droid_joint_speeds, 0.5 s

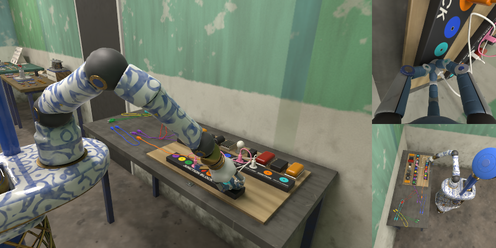R joints 84 57 37 98 -3 9 -56, 472 -435 51, 59 -11 -80, 79 -13 60, 6, tips 0 -5 143, 13 5 146, -14 6 147. Torso joints 576. Base. Camera -144 -814 558, 65 66 -37, 71 -70 1

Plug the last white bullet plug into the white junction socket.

[0.00, 0.00, 0.00, 0.00, 0.00, 0.00, 0.00, 0.83, 0.000, -0.030, 0.007, 0.009, 0.010, 0.001, -0.011, 0.008, 0.000, 0.000, 0.000, 0.000, 0.000]
